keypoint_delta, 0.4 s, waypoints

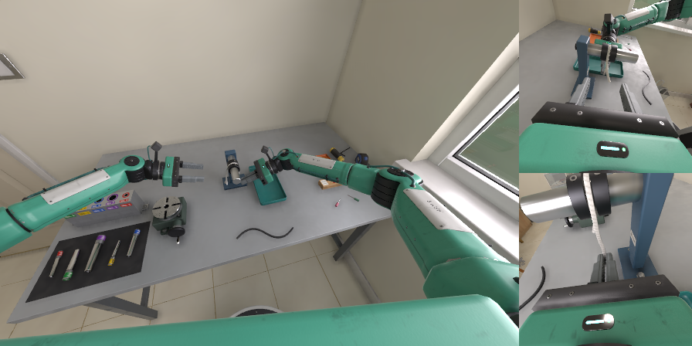R -70 554 501, -89 38 -24, -26 1 97, 4. L -223 464 462, 91 33 25, 27 0 -96, 58. Camera 630, 0 71 70, 100 0 0

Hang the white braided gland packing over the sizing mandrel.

R500496500499500504501500496 L500500500499501501499501501
